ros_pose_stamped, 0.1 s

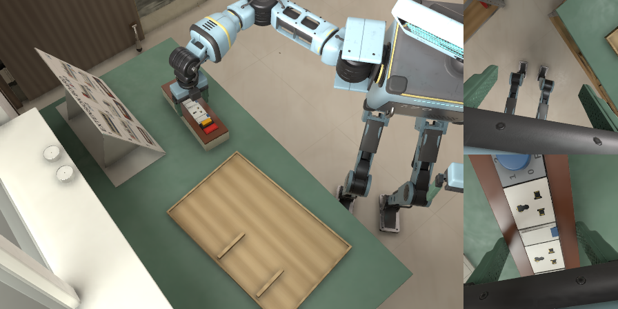R 170 -737 62, -1 -1 -100, -72 69 0, 89. L 462 16 260, 0 0 -100, 0 -100 0, 110. Base. Camera 1002 -358 1204, -50 -16 -85, -23 97 -4
right_pose: {position: {x: 0.1695, y: -0.7371, z: 0.0620}, orientation: {x: 0.394, y: -0.919, z: 0.003, w: 0.007}}
right_gripper: {position: 0.0889}
left_pose: {position: {x: 0.4617, y: 0.0161, z: 0.2597}, orientation: {x: 1.000, y: 0.001, z: 0.001, w: 0.000}}
left_gripper: {position: 0.1100}
base: {forward: 0.0000, left: 0.0000, turn_left: 0.000}

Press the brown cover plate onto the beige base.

right_gripper: {position: 0.0792}
left_pose: {position: {x: 0.4616, y: 0.0166, z: 0.2594}, orientation: {x: 1.000, y: 0.001, z: 0.001, w: 0.000}}
base: {forward: -0.0001, left: 0.0001, turn_left: 0.000}
